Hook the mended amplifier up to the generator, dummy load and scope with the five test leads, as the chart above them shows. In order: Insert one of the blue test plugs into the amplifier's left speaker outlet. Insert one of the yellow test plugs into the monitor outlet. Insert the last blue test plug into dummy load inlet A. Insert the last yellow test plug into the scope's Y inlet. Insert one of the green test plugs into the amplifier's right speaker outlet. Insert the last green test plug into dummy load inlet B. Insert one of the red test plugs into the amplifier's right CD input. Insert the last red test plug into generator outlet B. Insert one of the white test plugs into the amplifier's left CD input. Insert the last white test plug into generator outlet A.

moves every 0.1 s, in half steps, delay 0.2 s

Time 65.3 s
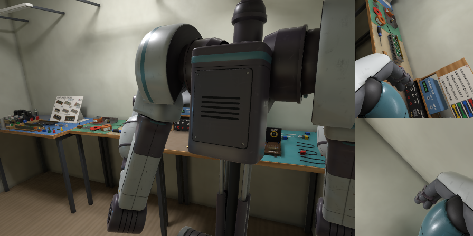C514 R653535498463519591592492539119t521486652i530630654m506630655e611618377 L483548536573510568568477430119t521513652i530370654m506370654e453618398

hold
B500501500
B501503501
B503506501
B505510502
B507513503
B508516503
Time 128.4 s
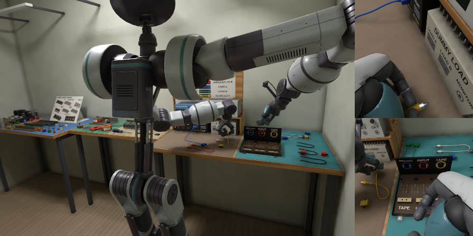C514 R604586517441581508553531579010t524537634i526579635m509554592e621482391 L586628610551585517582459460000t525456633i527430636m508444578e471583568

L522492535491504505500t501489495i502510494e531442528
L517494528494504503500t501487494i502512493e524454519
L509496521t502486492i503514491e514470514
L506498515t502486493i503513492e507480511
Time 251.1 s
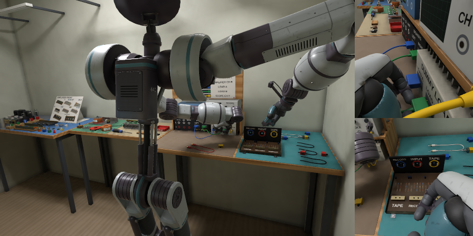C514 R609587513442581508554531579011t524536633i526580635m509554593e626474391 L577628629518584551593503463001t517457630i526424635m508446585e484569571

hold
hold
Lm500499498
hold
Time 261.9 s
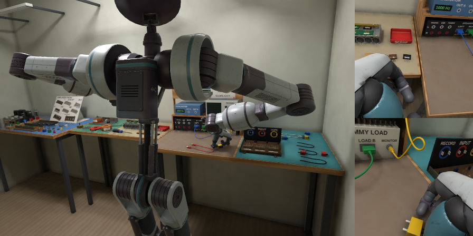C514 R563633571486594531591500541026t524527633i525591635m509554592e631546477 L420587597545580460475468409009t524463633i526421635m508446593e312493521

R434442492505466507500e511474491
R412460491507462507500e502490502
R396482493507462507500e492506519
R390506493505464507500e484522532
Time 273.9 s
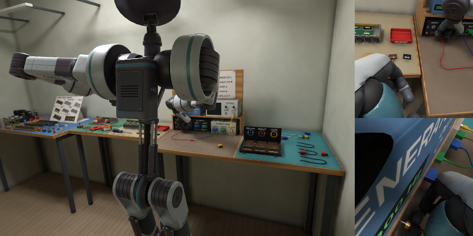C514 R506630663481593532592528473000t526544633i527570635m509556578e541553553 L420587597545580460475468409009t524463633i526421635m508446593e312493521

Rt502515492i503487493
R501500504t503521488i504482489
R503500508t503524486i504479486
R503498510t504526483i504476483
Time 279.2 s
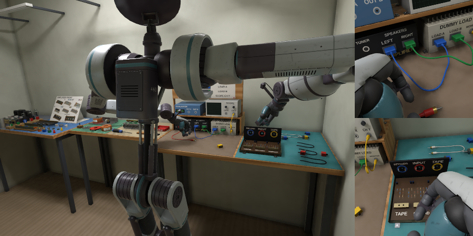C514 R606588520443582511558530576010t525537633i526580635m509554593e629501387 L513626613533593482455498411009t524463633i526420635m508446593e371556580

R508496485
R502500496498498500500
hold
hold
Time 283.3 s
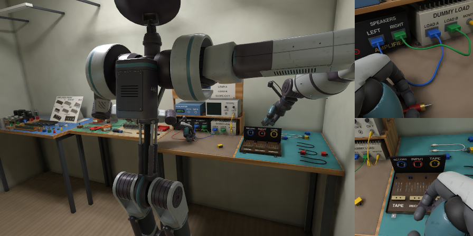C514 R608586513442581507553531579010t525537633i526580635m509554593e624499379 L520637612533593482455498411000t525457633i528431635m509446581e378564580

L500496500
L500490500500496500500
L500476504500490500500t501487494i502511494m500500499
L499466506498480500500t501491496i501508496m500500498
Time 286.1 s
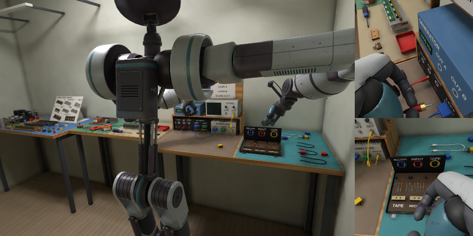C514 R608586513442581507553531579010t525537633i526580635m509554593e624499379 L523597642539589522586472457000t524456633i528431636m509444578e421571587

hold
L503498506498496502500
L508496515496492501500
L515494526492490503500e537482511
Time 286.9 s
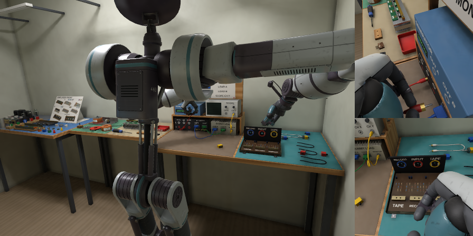C514 R608586513442581508553531579010t525537633i526580635m509554593e624499379 L525596647536591520590472465000t524456634i527431636m509444578e428568589

L506496513
L503500508t502491496
L503502506
L501500506
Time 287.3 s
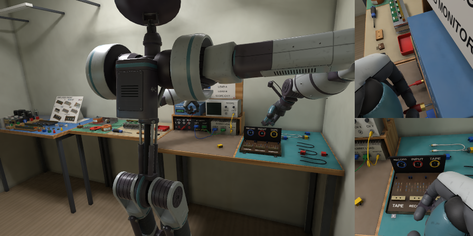C514 R608586513442581507553531579010t525537633i526580635m509554593e624499379 L528596651534592519591473469000t524456633i527431636m509444578e433565591

L501500504
hold
Lt502489495i502510495
Lt502487493i502512493
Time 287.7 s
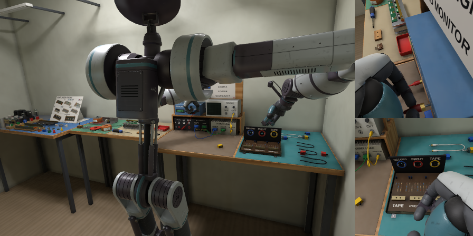C514 R608586513442581507553531579010t525537633i526580635m509554593e624499379 L528596652534592519591473469000t524456633i527431636m509444578e433565591

Lt502491496i502508496
Lt502487494i502512494
L501500506t503481490i504517489m500500501
L503500508t504476486i505522485
L505500511t505473483i506525482
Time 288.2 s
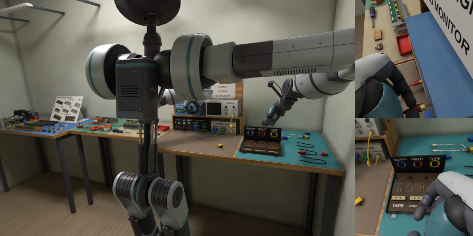C514 R608586513442581507553531579010t525537633i526580635m509554593e624499379 L528596652534592519591473469000t524456633i527431636m509444578e433565591

L506502513t506471481i507527480
L506502515m500500499
L506500515
L506500517
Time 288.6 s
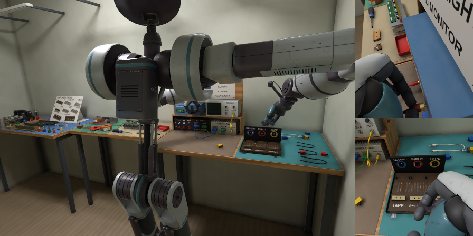C514 R608586513442581508553531579010t525537633i526580635m509554593e624499379 L529596654534592519591473469000t524456633i527431636m509444579e435564591

L508500519
hold
hold
hold
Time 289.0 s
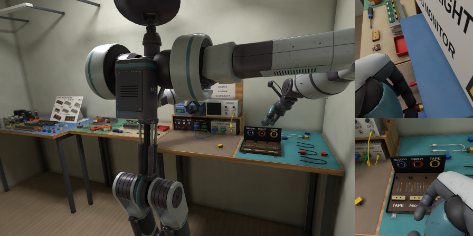C514 R608586513442581508553531579010t525537633i526580635m509554593e624499379 L530596655534592519591473469000t523455633i527431636m509444578e436564591

hold
L501498506t504482490i504518489
L500498502t501497499i501504499
L500498500t500501500i500499500
R500502502
R503502512 Lt500501499
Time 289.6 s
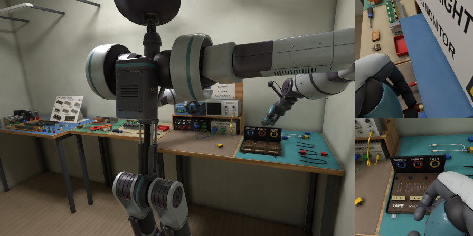C514 R608586513442581508553531579010t525537633i526580635m509554593e624499379 L529596655534592519591473469000t523455633i527431636m509444578e435564591

R505502529502500498500 Li500499500
R509504556502500496500 L498496498502504498500t500504499i499496499
R512508580505500495500 L493490491504508497500t501508500i499491499m500501506
R518508601505502493500 L486478480504514497500t501506501i499491499m500500507e457498503
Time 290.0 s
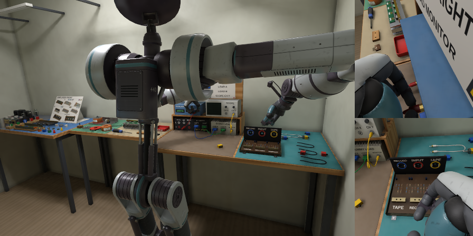C514 R609586516442581508553530579010t525537633i526580635m509554593e625500381 L529596655534592519591473469000t522457633i527429636m509444578e435564591

R523510612507502493500 L478466467507520495500t501503501i499495500m500500507e443496505
R530508615507502493500 L468452452507526495500i500499500m500500507e427496503
R539510612507502491500 L457448436507532495500i500501500m500501506e416496498
R549508609507502489500 L444446431505536495500m500501506e400492494
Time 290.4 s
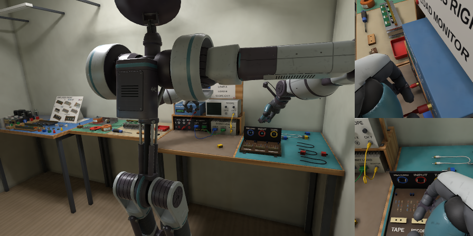C514 R613589536445583511555526580010t525537633i526580635m509554593e634507398 L527591651538590520587472459011t523463633i526420635m509444585e427563592

R558510602507502491500 L428456431503536494500e385490488
R569514595507502491500 L411474439500536496500t501499500e368492478
R578512590509502489500 L400488447500538496500e353486466
R587510583509502489500 L391500452499538494500e341478452
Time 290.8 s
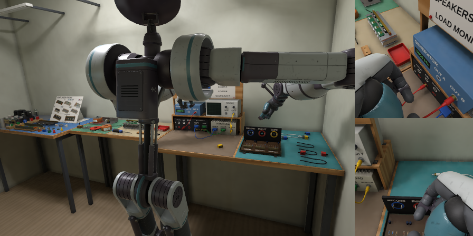C514 R623591559450585515556519580010t525537633i526580635m509554593e640514418 L516580637545588514573472438010t523463633i526421635m509446592e406562591

R593510576507504491500 L387506456499536494500e334468439
R598510570507504491500 L386508458501534494500e335452429
R599510566507502489500 L388508460501534494500
R595518560507502491500 L390510460499534496500
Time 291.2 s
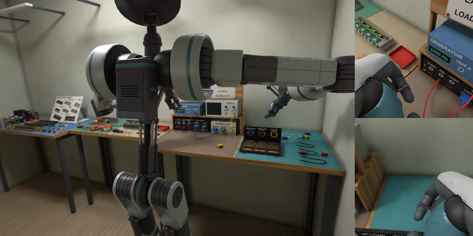C514 R641594578455587520558512581010t525537633i526580635m509554593e642520434 L494580625550587502553471420009t524463633i526421635m509446593e374558581

R588524557507504491500e496520566 L394510463499532496500
R573532549e495520560 L399508466499530494500
R558540539505502493500e493524554 L403508468499530494500
R544552532 L403510468499530494500
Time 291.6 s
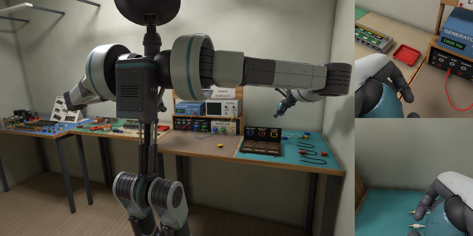C514 R661597592460588524559505580010t525537633i526580635m509554593e641525448 L471582616551585490532471410009t524463633i526421635m509446593e342542564

R533552526 L403506468499530494500
R520562521502502496500 L401508466499530494500
R514570518 L395510465497532494500
R512570520 L391508465497532494500e477358425
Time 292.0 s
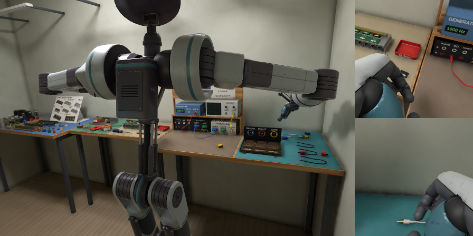C514 R670607599462589526560502580010t525537633i526580635m509554593e639531459 L451584608551584479510470405009t524463633i526421635m509446593e322514546

R508566517500502498500 L399508470499530494500e488386436
R506556515 L416506476501524494500
R505542509 L437506484499518496500
R503524506 L461504491498512498500
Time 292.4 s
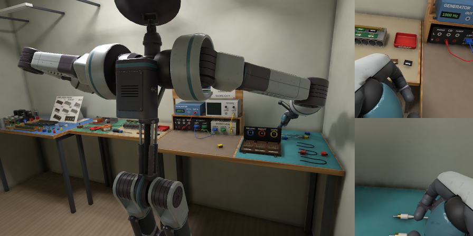C514 R673621603463589527560501580010t525537633i526580635m509554593e636539467 L429585600547582466487469406009t524463633i526421635m509446593e317484530

L482502496
hold
hold
hold
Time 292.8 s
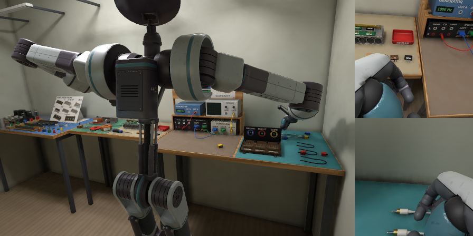C514 R673627605464589527560500580010t525537633i526580635m509554593e634543471 L420586597545581462477469408009t524463633i526421635m509446593e317478526

R495506505
R489514511
R480526516
R475532519
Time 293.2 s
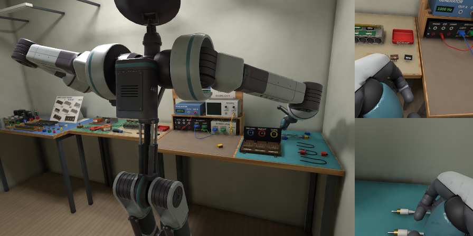C514 R673628605464589527561500580010t525537633i526580635m509554593e634543471 L420586597545581462477469408009t524463633i526421635m509446593e317478526

R478532513e494508515
R486528502
R491518495
R493510495
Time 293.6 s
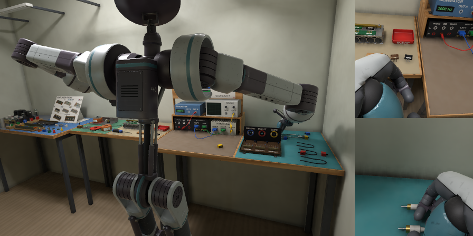C514 R668634608464589527560500580010t525537633i526580635m509554593e632546474 L420587597545581462477469408009t524463633i526421635m509446593e317478526

R498506498
R500508500
R502510502
R501508504
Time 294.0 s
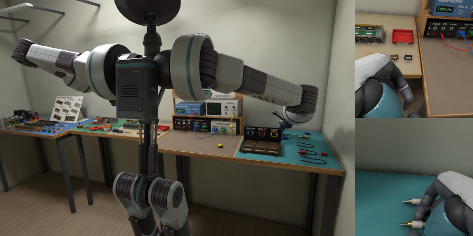C514 R667637608464589527561500580010t525537633i526580635m509554593e632546474 L420586597545581462477469408009t524463633i526421635m509446593e317478526

hold
Rt499500500 L500500500
hold
hold
Rt499502500i500496500
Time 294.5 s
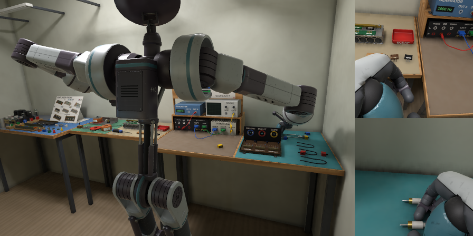C514 R667637608464589527561500580010t525537633i526580635m509554593e631547475 L420586597545580462477469408009t524463633i526421635m509446593e317478526

Rt499504500i500495500
Ri500495500
Ri501495500
Rt500502500i501495500
Rt500502501i501495500
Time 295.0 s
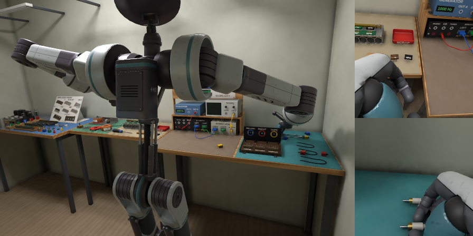C514 R667637608464589527561500579004t525540633i527575635m509554593e631547475 L420586597545580462477469408009t524463633i526421635m509446593e317478526

Rt499503501i500495500
Rt499502499i500497498
Rt500509495i501492494m500500497
R500504502t501515492i503486491m500499496
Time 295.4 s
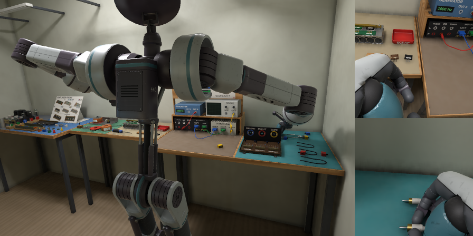C514 R668637608464589527561500579001t525541634i527570636m509554593e631547475 L420586597545581462477469408009t524463633i526421635m509446593e317478526

Rt502516492i503486492
R500500500t502517492i503484492m500500496
Rt502516493i503486493m500500496
Rt501512495i502489495m500500496
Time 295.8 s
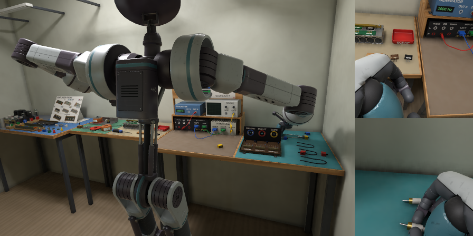C514 R667638608464589527561500580000t525543632i528569634m509554589e631547475 L420586597545581462477469408009t524463633i526421635m509446593e317478526

Rt500508497i501493497m500500496
R500498500t500507497m500500496
R500496502m500500496
R495488505m500500496
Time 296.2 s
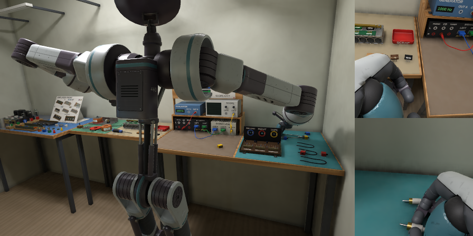C514 R667637608464589527561500580000t525543633i527569635m509554584e631547475 L420586597545581462477469408009t524463633i526421635m509446593e317478526

R489478509502496500500
R484464514502494502500m500501498
R480454518501492504500
R477436519503492506500
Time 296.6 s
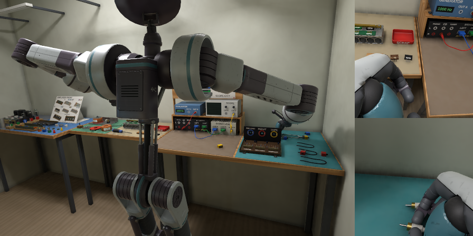C514 R666634609464589527559500581000t525543633i527569635m509554580e632546474 L420586597545581462477469408009t524463633i526421635m509446593e317478526

R480420518505492509500
R482406516507492511500e513468490
R482398512506494513500t501509495m500501500e514464488
R487388508506496513500t501511494i502491495e514464484
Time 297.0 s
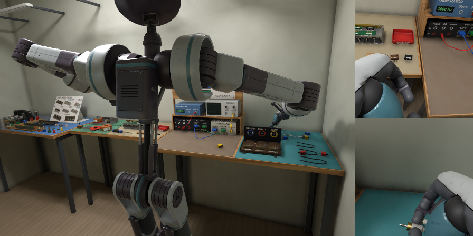C514 R661619614458586527555500584000t525543633i527569635m509555579e633543474 L420586597545580462477469408009t524463633i526421635m509446593e317478526

R496382501508498515500t501512494i502489494e515464478
R500382496508500515500t502514493i503488493
R503380492508502517500t502516492i503486492
R505376491508504517500t502517491i503484491
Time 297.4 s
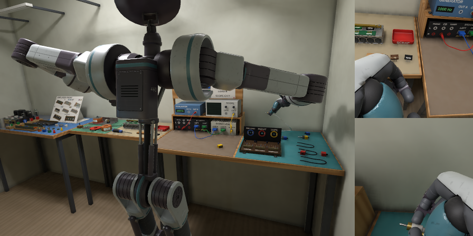C514 R659595615449580531553501585000t525543633i527569635m509556579e637535470 L420587597545580462477469408009t524463633i526421635m509446593e317478526

R507380491508504517500t502515492i501486492e511462477
R505378493508504515500t502514492i502487492m500500499e510460481
R505378491506502515500t501510495i502490495e508464483
R501382490506502517500t501507496i501494497e506468483
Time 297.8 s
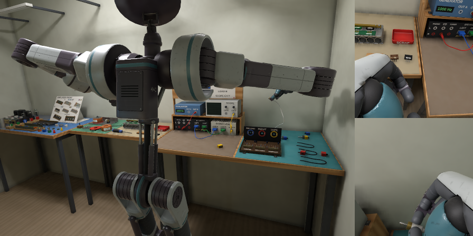C514 R659568613441572537555502583000t525544633i527569635m509556579e639527464 L420586597545580462477469408009t524463633i526421635m509446593e317478526

R497382490508504517500e506470481
R490382487508504517500t501509495i501492495e507470477
R478390483506502515500t501511494i502490494e505472474
R462402479506502515500t502513493i503489493e506474468
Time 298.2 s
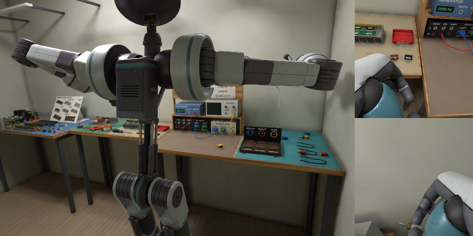C514 R659542611435562543557504582000t525543633i527569635m509556578e641520460 L420586597545580462477469408009t524463633i526421635m509446593e317478526

R446410477504500515500t502515492i503487492
R431432473501500512500t502513494i502489494
R417444472501500510500t502515493i500487493
R405458468499498510500t502513493i499489494
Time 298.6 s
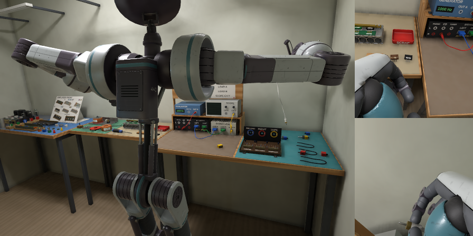C514 R650521607429554546558507581000t525543633i531568635m509556578e642514453 L420586597545580462477469408009t524463633i526421635m509446593e317478526

R395470467497498510500t502514492i500487492
R387482466495498507500t503516491i499485491e501482460
R384494464495496505500t503517490e500484466
R381498465495496505500e499490472
